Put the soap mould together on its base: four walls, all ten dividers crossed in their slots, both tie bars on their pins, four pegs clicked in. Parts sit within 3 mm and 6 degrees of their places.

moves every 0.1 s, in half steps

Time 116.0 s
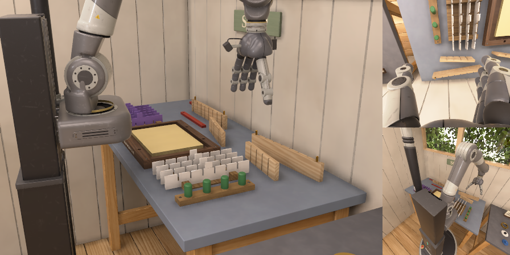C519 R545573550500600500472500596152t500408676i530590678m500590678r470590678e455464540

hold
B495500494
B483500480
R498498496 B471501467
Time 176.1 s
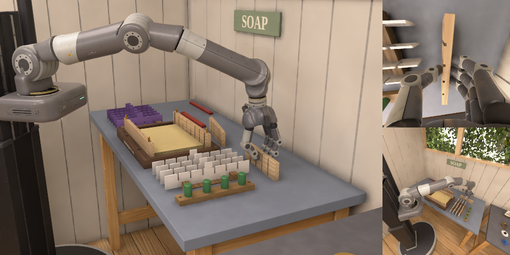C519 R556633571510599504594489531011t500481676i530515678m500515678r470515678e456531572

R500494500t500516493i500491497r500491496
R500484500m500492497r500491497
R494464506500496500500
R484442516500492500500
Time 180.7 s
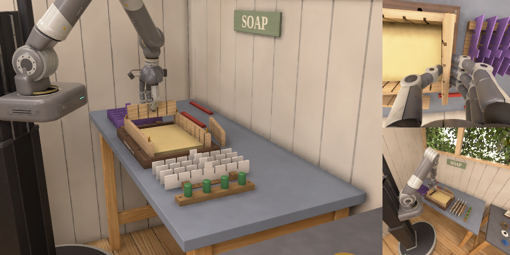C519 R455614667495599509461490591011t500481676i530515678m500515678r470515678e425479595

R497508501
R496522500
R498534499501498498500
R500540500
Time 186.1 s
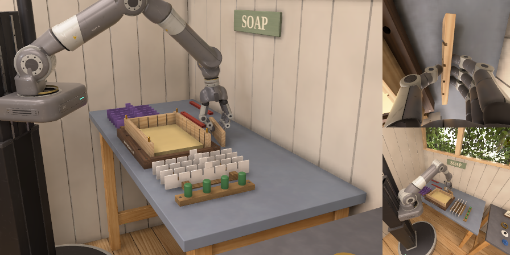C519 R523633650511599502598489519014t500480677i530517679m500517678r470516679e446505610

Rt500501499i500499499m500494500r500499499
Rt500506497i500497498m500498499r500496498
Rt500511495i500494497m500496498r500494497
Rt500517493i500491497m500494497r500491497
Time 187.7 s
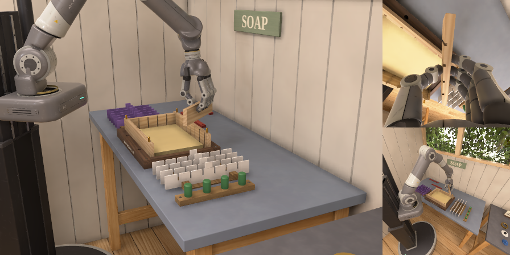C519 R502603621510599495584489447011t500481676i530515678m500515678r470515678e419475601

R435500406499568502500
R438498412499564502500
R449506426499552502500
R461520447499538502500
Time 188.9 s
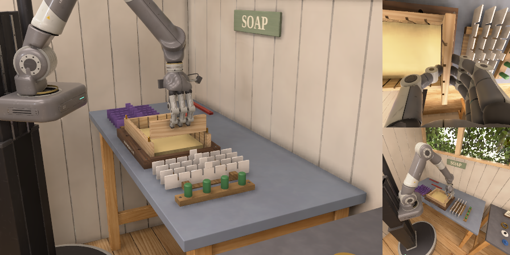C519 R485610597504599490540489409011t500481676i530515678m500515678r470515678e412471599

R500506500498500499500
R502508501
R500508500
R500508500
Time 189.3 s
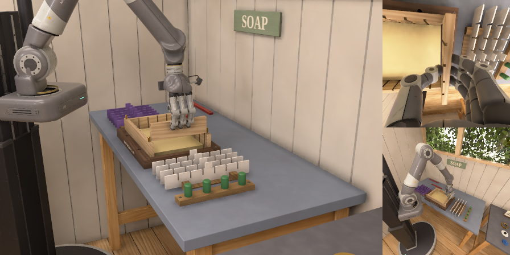C519 R485612597505599489540488409011t500481676i530515678m500515678r470515678e414472599

R500510500
R500508500
R500506500
hold
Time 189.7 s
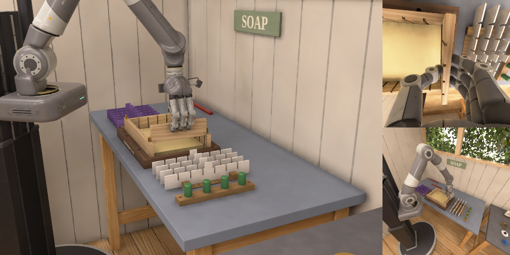C519 R485614597505599489540488409011t500481676i530515678m500515678r470515678e415473599

R498500499
hold
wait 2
R500510500
R500522500
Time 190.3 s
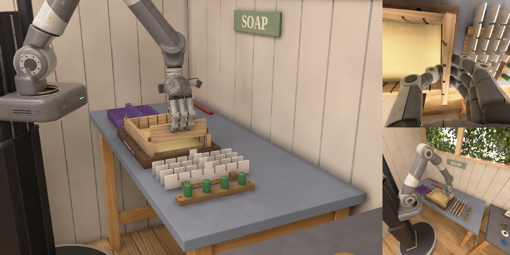C519 R485614597505599489540488409011t500481676i530515678m500515678r470515678e416473599

R500534500
R500540500
R500542500
R500540500t500516494m500492497
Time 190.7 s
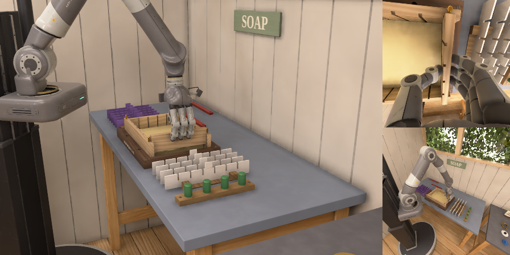C519 R485624597505599489540488409011t500481676i530515678m500515678r470515678e421477600

R499530502
R499516502
R498506499
R500500500501500498500
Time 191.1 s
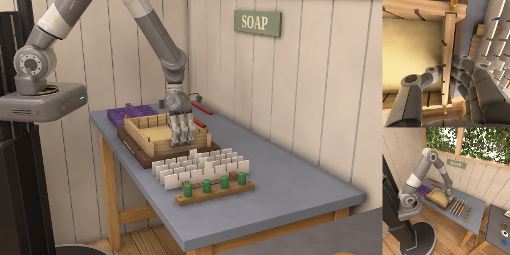C519 R485628597505599489540488409011t500481676i530515678m500515678r470515678e424479601

R500500500
hold
Rt500512496i500493498m500494498r500493498
Rt500504498i500498499m500498499r500498499
Rt500499500i500501500m500501500r500501500
R500498500t500498500i500502500m500502500r500502500
R500496500t500497500i500503500m500503500r500503500
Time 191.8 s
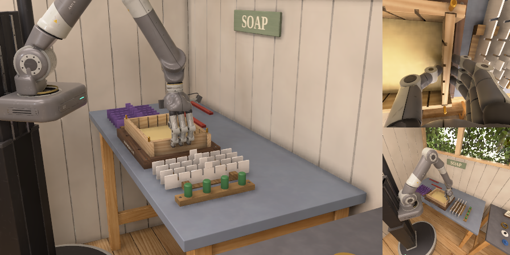C519 R485628597505599490540488409015t500479677i530517679m500517678r470517679e424479601

R500488500t500496500i500504500m500504500r500504500
R500474500t500493500i500507500m500507500r500508500
R503454495t500495500
R505438487r500504500
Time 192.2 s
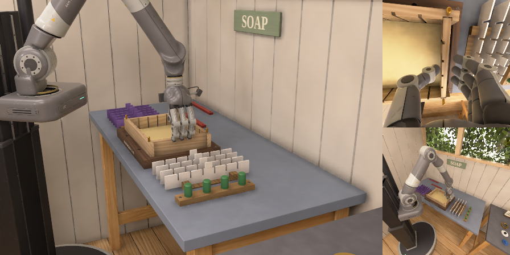C519 R486620596506599490540488409027t500473677i530524679m500524678r470524679e420476600

R512438475
R519448465t500500499r500500499
R518468466
R514486476
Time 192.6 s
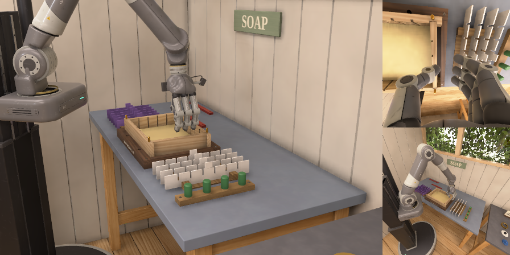C519 R489611590505599490540489409028t500473676i530524679m500524678r470524678e415473597

R507496488
hold
hold
hold
Rt500497502i500505501m500503501r500505502
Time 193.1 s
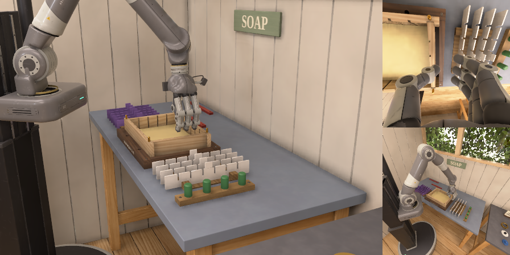C519 R490610589505599490540489409028t500473676i530524679m500524678r470524678e415473596

Rt500481506i500525505m500519505r500526505
Rt500457507i500565499m500539505r500560501
Rt500442500i500578488m500555500r500587482
Rt500451495i500565480m500548495r500564481
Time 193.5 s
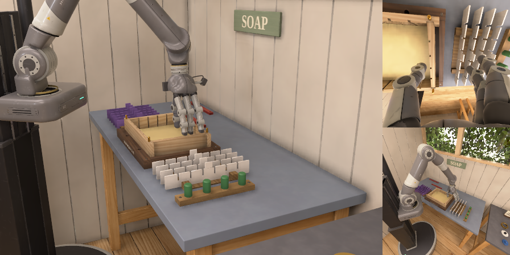C519 R490611589505599490540488409118t500429683i530594677m500570683r470597676e415473596

Ri500534483
Rt500485495i500516489r500516489
Rt500493497i500513490r500511492
Rt500497498i500510492r500509493
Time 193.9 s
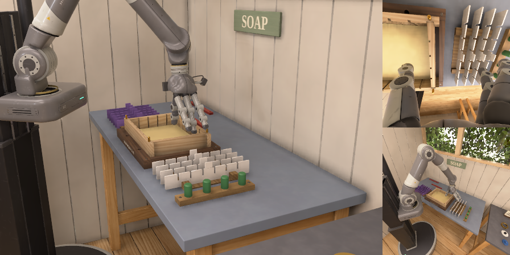C519 R490610589505599490540488409152t500408677i530619662m500590679r470621660e415473596

R501498498t500508499m500492499
R503498495t500512499m500489499
R505500491m500489499
R504502489t500509499m500489499
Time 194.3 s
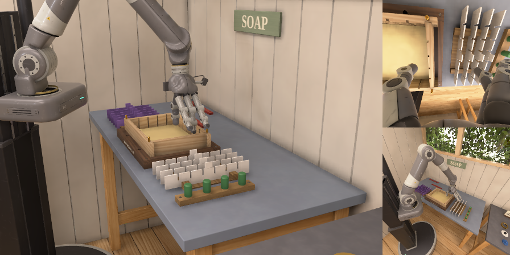C519 R490610587505599490540488409135t500419676i530621660m500578678r470625657e416473596

R505500487t500508500m500488500
R508500486t500507500m500487500
R509500484t500507500m500487500
R510500483t500507499m500487500
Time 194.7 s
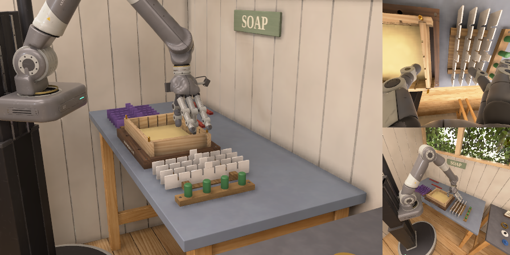C519 R492610585505599490540489409114t500427676i530621660m500564678r470625657e417474594

R510500478t500507499m500487500
R511500477t500508500m500487501
R510500478t500509500m500488500
R512500479499500502500t500510500m500488500
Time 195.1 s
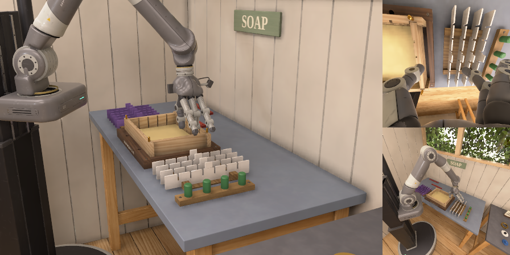C519 R495610579505599490540489409087t500436676i530621660m500547678r470625657e418475592

R511500481t500510500m500488500
R510504483t500510500m500488500
R509504484t500510500m500488500
R505508487t500510500m500488500
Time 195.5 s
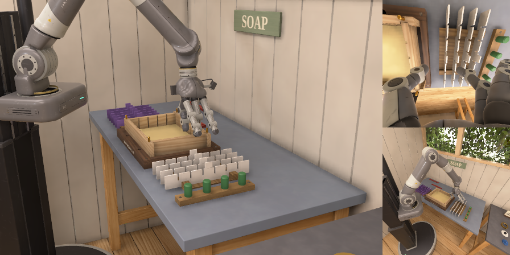C519 R497611576504599489540489409062t500447676i530621660m500533678r470625657e421476591

R504512489t500512500m500488500
R505514491t500512500m500488500
R504516493t500512500m500495500
R503518495t500512500m500495500
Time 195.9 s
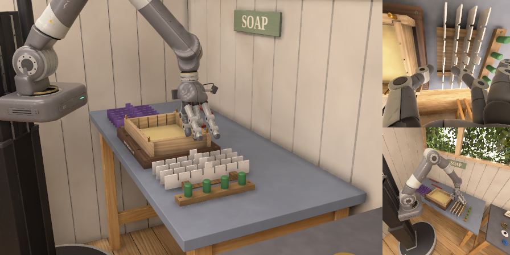C519 R498615574504599489540488409038t500460676i530621660m500521678r470625657e423478590

R501520498t500512500m500496500
R500520500t500512500
R500516500t500512500
R500514500t500505500
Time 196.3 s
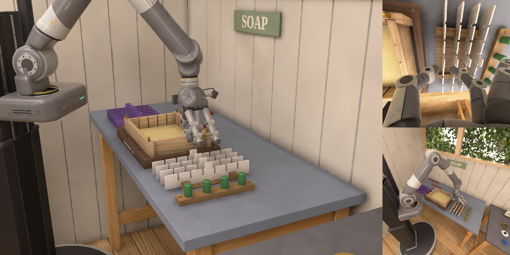C519 R498619573504599489540488409021t500474676i530621660m500518678r470625657e425480590

R500512500t500503499i500503498m500493498r500499501
R500510500t500503500i500504497m500500499r500500499
R500508500t500505500m500501500
Rr500501499
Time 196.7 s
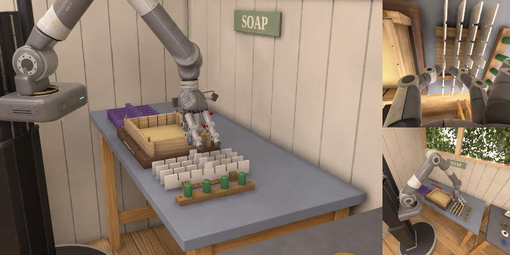C519 R498621574504599489540488409016t500478676i530624658m500516677r470621660e427481590

R500502500t500502499m500498499
Rt500506497i500498502m500489496r500501499
Rt500501500i500502498m500501500r500504496
Ri500502498m500504502
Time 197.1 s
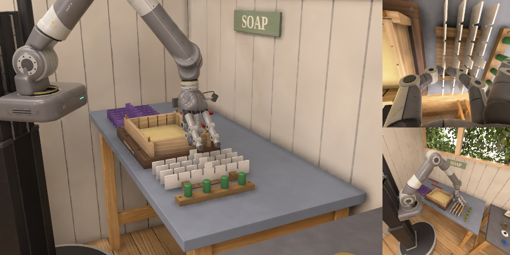C519 R498621574504599489540488409008t500481675i530623659m500513676r470621661e427481590

hold
hold
R498498499
R498506499
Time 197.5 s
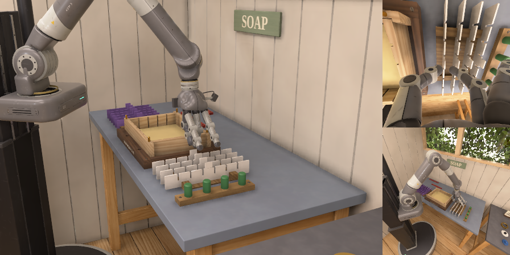C519 R498621573505599489540488409014t500480676i530623659m500517678r470621660e427481590

R498522499i500503497
R500532500
R500534500
R500526500
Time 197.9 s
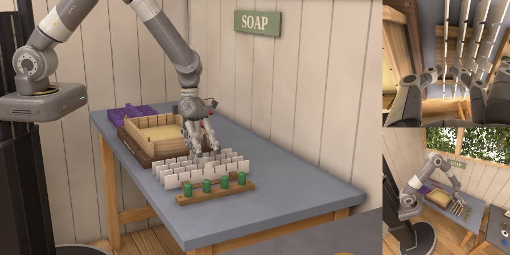C519 R498628573504599489540489409014t500480676i530622659m500517678r470621660e430484589

R500512500501500498500e504506489
hold
hold
hold
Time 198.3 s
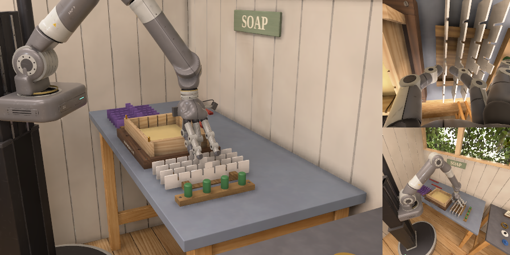C519 R498629573505599490540489409014t500480676i530622659m500517678r470621660e431485588

Rt500504500i500502498m500495500r500504497
hold
Rt500504500m500495500
Rt500504500m500494500
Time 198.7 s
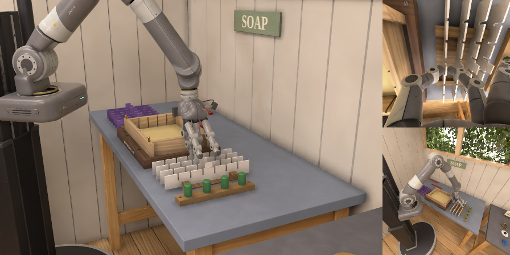C519 R498629574505599490540489409006t500483676i530621660m500512678r470624657e431485588

Rt500504500m500495500
Rt500504500m500495499
Rt500501499m500496498
Rt500506497i500501499m500489494r500495504
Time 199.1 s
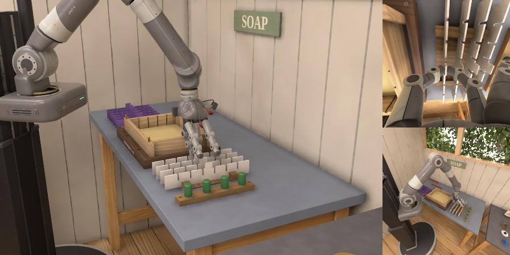C519 R498629574505599490540489409001t500485676i530621660m500509678r470625657e431485588

Rt500510495i500497503m500482491r500493506
Rt500512494i500493506m500480490r500493506
R500492500t500512495i500492506m500481491r500492506
R500480500i500492506r500492506
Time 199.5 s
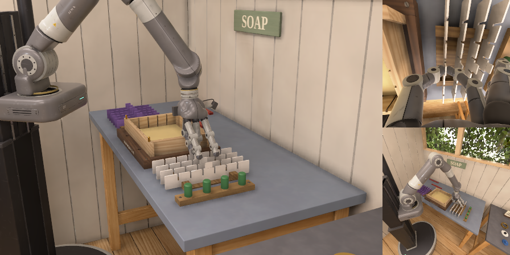C519 R498627574505599490540489409000t500486675i530614666m500508677r470615665e430485588

R499460502i500493505r500492506
R499434502i500494504r500492505
R497414510500492500500r500492505
R493406524501482503500i500497502r500492505
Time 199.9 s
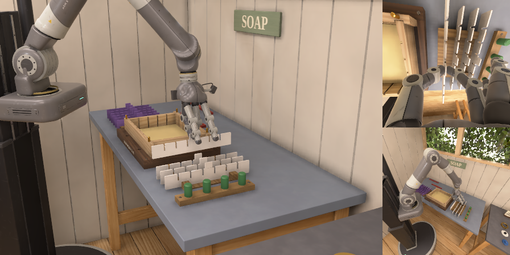C519 R497612575506599490544489411000t500486675i530607671m500508677r470606671e422478589

R491416543501470503500i500497502r500492504
R487438565500456500500
R483462580500444500500
R480482588499438502500r500495502
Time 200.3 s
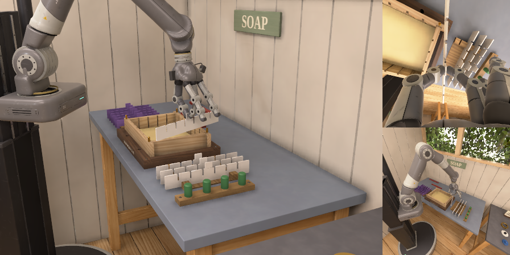C519 R494600590509599492573488432000t500486675i530605672m500508677r470598675e411471592

R480496593499436502500
R481502596500434500500
R481498596500434500500
R479498594502434501500
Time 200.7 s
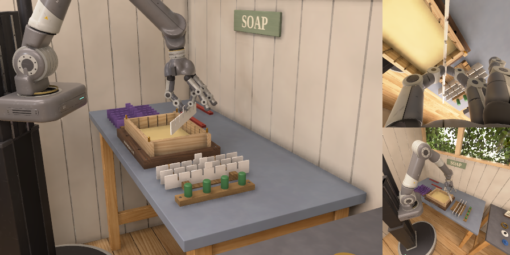C519 R490599612512599497597488477000t500486675i530605672m500508677r470595676e408469595

R480502593502434501500
R480504593502436501500
R481512587502440501500
R485528572500450500500
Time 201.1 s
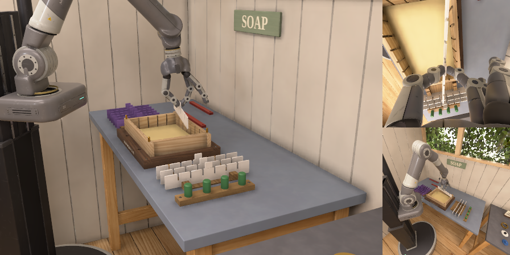C519 R486601630511599502597489520000t500486675i530605672m500508677r470595676e409469597

R489534554500464500500
R493528535502476501500
R496516519503486499500
hold
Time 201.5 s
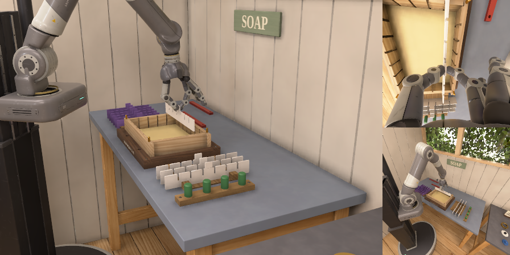C519 R484607639511599505591488540000t500486675i530605672m500508677r470595676e414472598

hold
hold
hold
R501502498503502502500
R501504498504502505500
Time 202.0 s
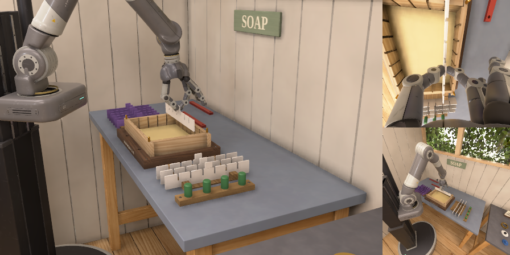C519 R484607638510599506591488539000t500486675i530605672m500508677r470595676e414472598

R501508498502500504500
R500512500
R499510497
R501508494
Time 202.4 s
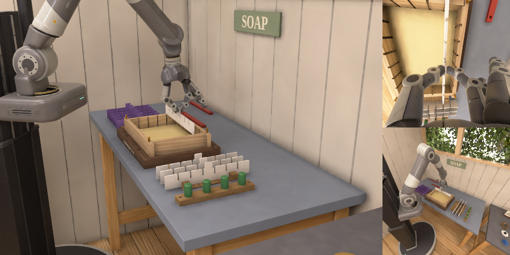C519 R484609638509599507591489539000t500486675i530605672m500508677r470595676e416473597

R502510497498500499500
R500512500
R499508502498500499500
hold
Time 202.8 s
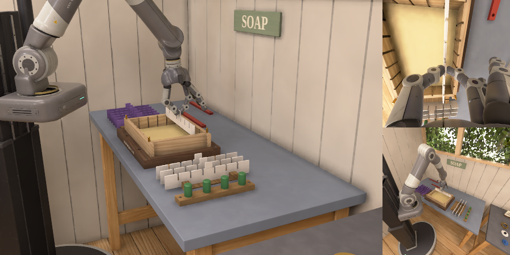C519 R485612638509599506591489539000t500486675i530605672m500508677r470595676e417474598

hold
R498510503498500499500
R497522505497500498500
R498534503
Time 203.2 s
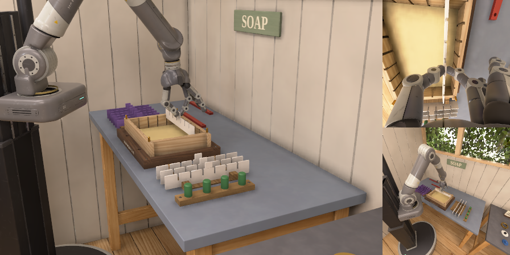C519 R484613638510599505591489540000t500486675i530605672m500508677r470595676e418475599

R500540500
R501534498
R500522500m500482492
R500510500
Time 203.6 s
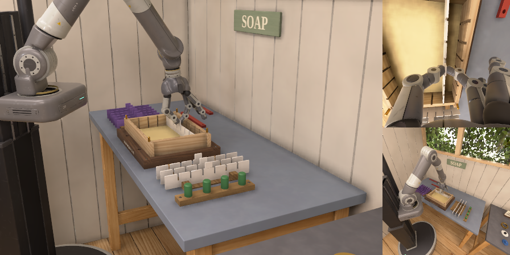C519 R484621638510599504591489540000t500486675i530605672m500508677r470595676e423478601

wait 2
R500500500t500506497m500491496
R500498500t500501500m500499500
Rt500498500m500501500
R500494500t500497500m500502500
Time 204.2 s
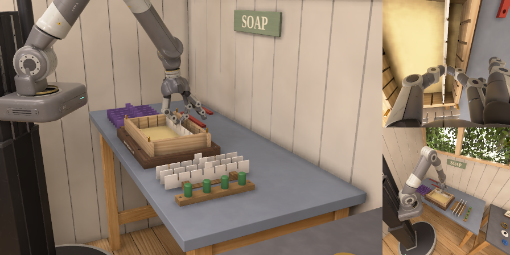C519 R484621638510599504591489540001t500485675i530605672m500509678r470595676e423478601

R499482497500502500500t500496500m500503500
R502470489500506500500t500495500i500506496m500507500r500509496
R506460471500516500500i500510493r500517491
R512458449500530500500t500499500i500510493m500505500r500517490
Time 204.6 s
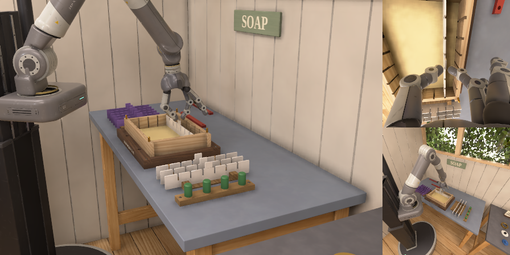C519 R485616635510599503593489534011t500480675i530609669m500515678r470603673e418475599

R521472422500548500500i500510492r500516489
R523490402500562500500i500510492r500514489
R527500388500568500500t500500501i500509492r500511492e500500477
R527500384500570500500r500507494
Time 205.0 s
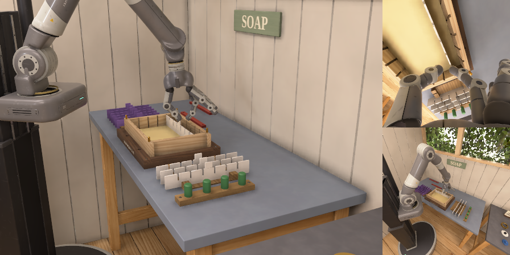C519 R490612615511599499599489490013t500481675i530621660m500517678r470621660e415473595

R528500382500572500500i500503497
R527502384500572500500
R530500383500570500500
R530502383497570501500r500503497
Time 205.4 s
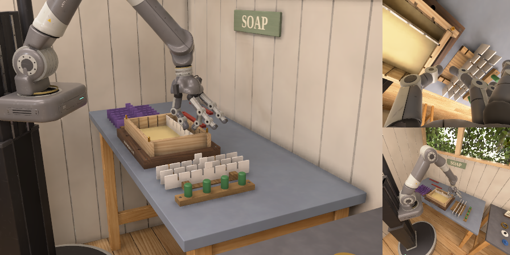C519 R495612592509599495582489444014t500480676i530624657m500517678r470619662e418475591

R525514391497566501500r500503497
R523530407498556499500r500506495
R517554429498542499500
R511572453498528499500
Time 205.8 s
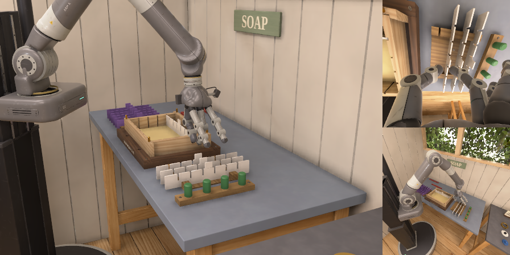C519 R501619567504599491545490411014t500480676i530624657m500517678r470622660e427482587

R505562480498514499500
R500540496
R499518502
hold
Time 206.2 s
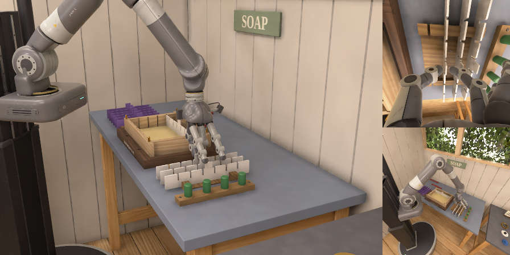C519 R502629564504599490539489409014t500480676i530624657m500517678r470625657e433488586

hold
hold
hold
Rt500505500m500496500
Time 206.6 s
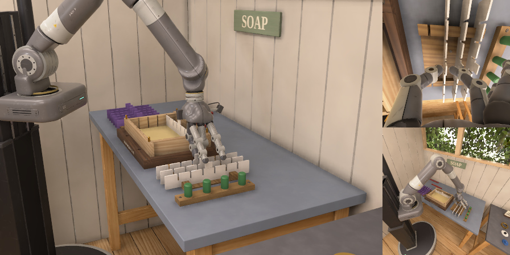C519 R502629564504599490540489409014t500480676i530624657m500517678r470625657e433488586

Rt500506500m500495500
Rt500506500m500495500
Rt500506500m500495500
Rt500506500m500495500
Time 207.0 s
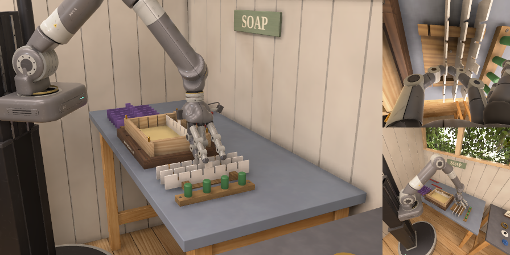C519 R502629564504599490540489409002t500487676i530624657m500512678r470625657e433488586

Rt500502500m500498500
Rt500505497i500499501m500492496r500499501
Rt500509495i500494505m500484492r500495504
Rt500513493i500493506m500479489r500491507
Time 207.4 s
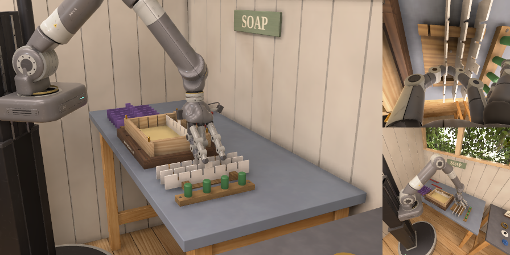C519 R502629564504599490540489409000t500488676i530623658m500510678r470623659e433488586

R500488500i500492506r500492507
R500472500t500513494i500492506m500480491r500492506
R499446502i500492506r500492506
R497422505500496500500i500492505r500492505
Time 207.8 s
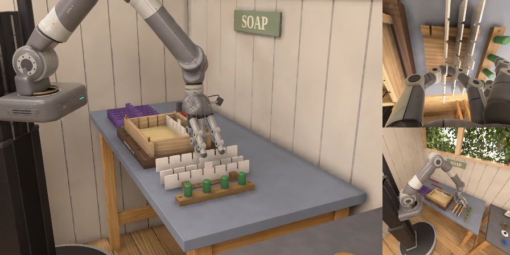C519 R502620565505599490540489409000t500489675i530612667m500510678r470611668e430484587

R492408518500488500500i500492505r500492505
R484408535500476500500i500492505r500492505
R477426558500462500500i500492505r500492504
R470448578499450502500i500492504r500494503
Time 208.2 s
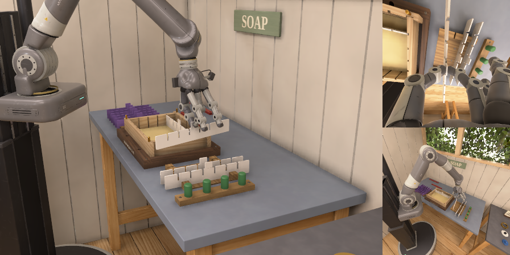C519 R498602575508599491560488421000t500489675i530602673m500510678r470601673e416474590

R463474590499442502500i500493504r500496502
R460490599501436503500i500494503r500495502
R459498601501434503500
R462500600500434500500
